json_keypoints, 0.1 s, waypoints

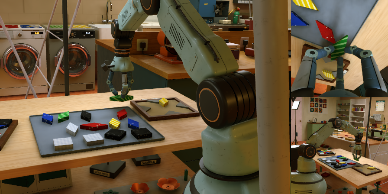R 315 -514 933, 0 1 -100, 41 -91 -1, 29, tips 0 -24 147, 18 13 146, -18 13 146. Base. Camera 82 788 1314, 10 -95 -29, -99 -12 4
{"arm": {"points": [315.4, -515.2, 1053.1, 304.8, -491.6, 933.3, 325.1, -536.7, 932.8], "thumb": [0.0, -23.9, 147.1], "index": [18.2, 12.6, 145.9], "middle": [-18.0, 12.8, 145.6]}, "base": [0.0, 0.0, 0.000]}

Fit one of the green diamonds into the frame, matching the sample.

{"arm": {"points": [216.5, -579.0, 1038.6, 213.8, -560.9, 918.7, 218.0, -595.1, 918.4], "thumb": [0.0, -18.2, 144.9], "index": [14.9, 8.4, 144.0], "middle": [-14.0, 8.1, 143.5]}, "base": [0.1, 0.2, 0.000]}
